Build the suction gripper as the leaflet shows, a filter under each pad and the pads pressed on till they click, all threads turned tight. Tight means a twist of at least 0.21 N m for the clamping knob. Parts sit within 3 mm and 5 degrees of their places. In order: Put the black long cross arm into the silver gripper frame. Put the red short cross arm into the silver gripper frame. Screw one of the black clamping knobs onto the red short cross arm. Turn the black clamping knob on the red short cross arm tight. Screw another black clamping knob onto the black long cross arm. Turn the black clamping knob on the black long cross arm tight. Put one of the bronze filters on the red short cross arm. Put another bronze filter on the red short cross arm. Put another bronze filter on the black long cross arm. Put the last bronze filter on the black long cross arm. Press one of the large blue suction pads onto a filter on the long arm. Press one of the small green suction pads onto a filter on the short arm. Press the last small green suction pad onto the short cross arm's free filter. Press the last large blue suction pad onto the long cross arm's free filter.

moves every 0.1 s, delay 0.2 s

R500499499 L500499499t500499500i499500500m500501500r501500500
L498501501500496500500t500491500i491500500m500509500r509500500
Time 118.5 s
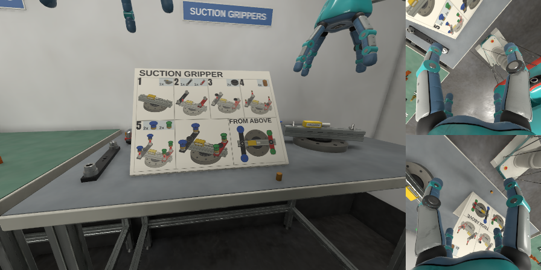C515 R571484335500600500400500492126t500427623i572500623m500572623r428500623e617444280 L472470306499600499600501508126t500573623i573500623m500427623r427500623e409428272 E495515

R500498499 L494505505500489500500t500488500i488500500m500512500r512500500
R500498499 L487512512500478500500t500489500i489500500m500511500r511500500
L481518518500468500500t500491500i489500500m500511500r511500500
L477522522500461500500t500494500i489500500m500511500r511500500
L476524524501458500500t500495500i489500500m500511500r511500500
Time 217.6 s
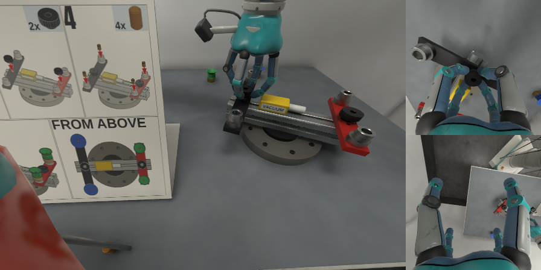C545 R624472271500600500417500556126t500427623i572500623m500572623r428500623e627440202 L524538320500600499421501561025t500519622i519500622m500480622r480500622e456467338 E534546

Li475502485m499526485r526502485
L499500499500512500500i475502485m499526485r526502485
L499500499500534500500i475502485m499526485r526502485e500496500
L499500499501549500500i475502485m499526485r526502485
L499500499501554500500i475502485m499526485r526502485
L499500499500556500500i475502485m499526485r526502485
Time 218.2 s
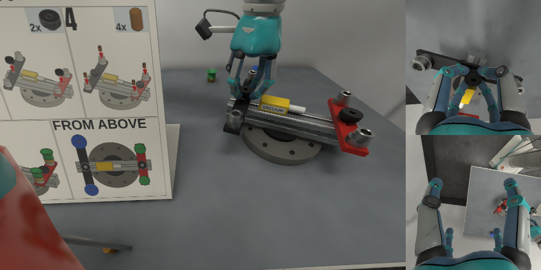C545 R624473272500600500417500556126t500427623i572500623m500572623r428500623e627440202 L524539320500600499444501583025t500519622i519500622m500480622r480500622e456467338 E534546

L499500499500555500500i475502486m499526485r526502485
L499500499500555500500i475502486m498526485r526502485
L499500499500555500500i475502486m498526485r526502485
L499500499501555500500i475502485m498526485r526502485
L499500499501555500500i475502485m498526485r526502485e501495500
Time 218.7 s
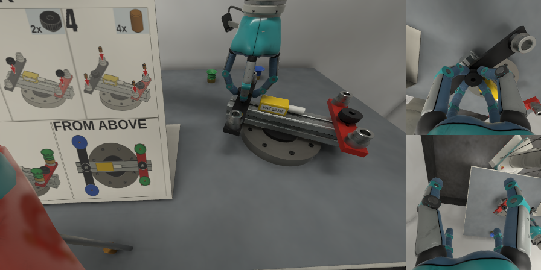C545 R624473271500600500417500556126t500427623i572500623m500572623r428500623e627440202 L524539320500600499550501587025t500519622i519500622m500480622r480500622e457466338 E534546

L498500499500555500500i475502485m498526485r526502485
L498500499500556501500i475502485m498526485r526502485
L498500499501555501500i475502486m498526485r526502485
L498500499501554500500i475502485m498526485r526502485
L498500499500555500500i475502485m498526485r526502485
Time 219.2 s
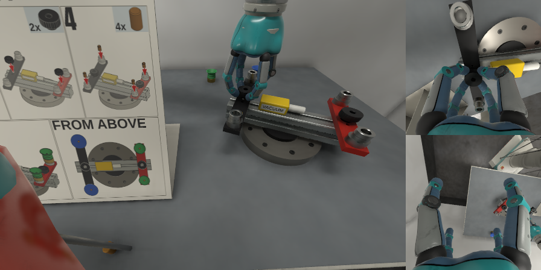C545 R624472271500600500417500556126t500427623i572500623m500572623r428500623e627440202 L524538320499600500599501513025t500519622i519500622m500480622r480500622e457464337 E534546

L498500499500555500500i475502485m498526485r525502485
L498500499500555501500i475502485m498526485r525502485
L498500500500555501500i475502485m498526485r525502485
L498500500500555500500i475503485m498526485r525502485e500496500
L498500500500555500500t500483491i475503485m498526485r525503485
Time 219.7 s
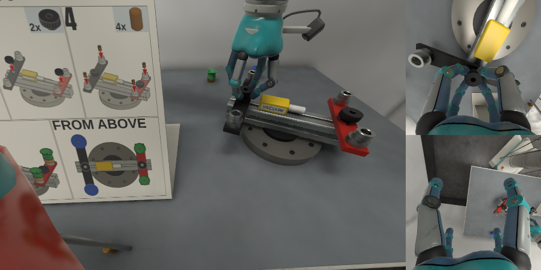C545 R624472272500600500417500556126t500427623i572500623m500572623r428500623e627440202 L524539320499600501556501417025t500519622i519500622m500480622r481500622e458464337 E534546

L498500500501555500500i475503485m498526485r525503485
L498500500501555500500i474503485m498526485r525503485
L498500500500554500500i474503485m498526485r525503485
L499500500500555501500i474503485m498526485r525503485
L499500500501555501500i474503485m498526485r525503485
